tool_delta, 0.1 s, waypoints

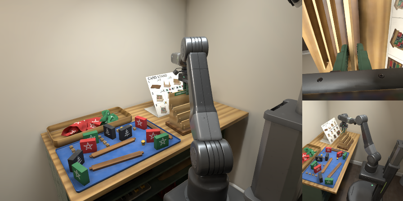R 217 417 1193, 0 100 0, -54 0 84, 16. Base. Camera 618, -1 36 93, 100 2 0

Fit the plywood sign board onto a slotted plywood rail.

R500500500500500500503 B501501500
